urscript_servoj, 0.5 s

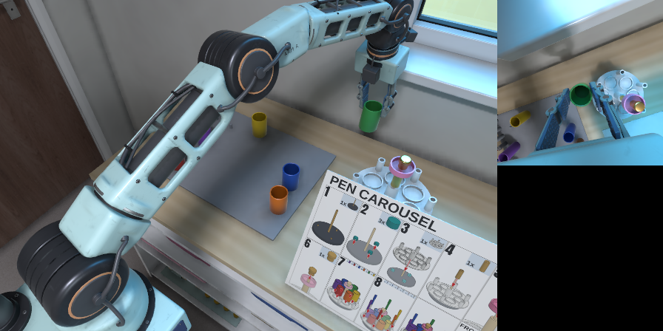R joints 7 59 -17 42 18 66 -14, 758 -164 237, 26 -3 -97, -10 -99 0, 47. Torso joints 340. Base. Camera -7 -331 822, 53 40 -74, 57 -82 -4
servoj([0.1288, 1.0278, -0.2927, 0.7334, 0.3124, 1.1501, -0.2388])
rq_move(169)
set_torso([0.340])
set_base([0.000, 0.000, 0.0000])

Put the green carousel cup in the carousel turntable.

servoj([0.2855, 1.0831, -0.2732, 0.7031, 0.3281, 1.1273, -0.3416])
rq_move(176)
